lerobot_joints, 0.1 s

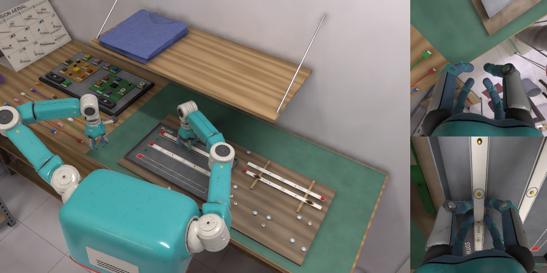R joints 99 11 -69 46 -92 93 111, 557 17 848, 0 0 -100, -55 84 0, 28, tips 0 -20 123, 21 0 123, 0 21 123, -21 0 123. L joints 113 97 -90 131 -65 88 -35, 335 334 945, -1 0 -100, 0 -100 0, 29, tips 0 21 123, 21 0 123, 0 -21 123, -21 0 123. Torso joints 305. Base. Camera -541 -446 2116, 66 23 -71, 35 -94 3
{"right_j1.pos": 98.6, "right_j2.pos": 10.9, "right_j3.pos": -69.2, "right_j4.pos": 45.9, "right_j5.pos": -91.8, "right_j6.pos": 93.0, "right_j7.pos": 111.2, "right_grip.pos": 22, "right_thumb_x.pos": 0.0, "right_thumb_y.pos": -20.1, "right_thumb_z.pos": 123.0, "right_index_x.pos": 21.4, "right_index_y.pos": 0.0, "right_index_z.pos": 122.9, "right_middle_x.pos": 0.0, "right_middle_y.pos": 21.3, "right_middle_z.pos": 123.0, "right_ring_x.pos": -20.6, "right_ring_y.pos": 0.0, "right_ring_z.pos": 123.0, "left_j1.pos": 113.4, "left_j2.pos": 97.4, "left_j3.pos": -89.8, "left_j4.pos": 130.9, "left_j5.pos": -65.4, "left_j6.pos": 87.8, "left_j7.pos": -35.4, "left_grip.pos": 23, "left_thumb_x.pos": 0.0, "left_thumb_y.pos": 21.4, "left_thumb_z.pos": 123.3, "left_index_x.pos": 20.8, "left_index_y.pos": 0.0, "left_index_z.pos": 122.9, "left_middle_x.pos": 0.0, "left_middle_y.pos": -20.8, "left_middle_z.pos": 122.9, "left_ring_x.pos": -20.8, "left_ring_y.pos": 0.0, "left_ring_z.pos": 122.9, "t1.pos": 305.1, "forward.pos": 0.0, "left.pos": 0.0, "turn_left.pos": 0.0}

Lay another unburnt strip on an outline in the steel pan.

{"right_j1.pos": 99.3, "right_j2.pos": 11.3, "right_j3.pos": -68.8, "right_j4.pos": 46.1, "right_j5.pos": -91.3, "right_j6.pos": 93.8, "right_j7.pos": 111.3, "right_grip.pos": 28, "right_thumb_x.pos": 0.0, "right_thumb_y.pos": -24.8, "right_thumb_z.pos": 123.0, "right_index_x.pos": 25.9, "right_index_y.pos": 0.0, "right_index_z.pos": 123.0, "right_middle_x.pos": 0.0, "right_middle_y.pos": 25.8, "right_middle_z.pos": 123.0, "right_ring_x.pos": -25.2, "right_ring_y.pos": 0.0, "right_ring_z.pos": 123.0, "left_j1.pos": 113.5, "left_j2.pos": 97.4, "left_j3.pos": -89.8, "left_j4.pos": 131.0, "left_j5.pos": -65.3, "left_j6.pos": 87.8, "left_j7.pos": -35.4, "left_grip.pos": 23, "left_thumb_x.pos": 0.0, "left_thumb_y.pos": 20.7, "left_thumb_z.pos": 123.2, "left_index_x.pos": 20.8, "left_index_y.pos": 0.0, "left_index_z.pos": 123.4, "left_middle_x.pos": 0.0, "left_middle_y.pos": -20.8, "left_middle_z.pos": 123.4, "left_ring_x.pos": -20.8, "left_ring_y.pos": 0.0, "left_ring_z.pos": 123.4, "t1.pos": 305.0, "forward.pos": -0.2, "left.pos": 0.0, "turn_left.pos": 0.0}
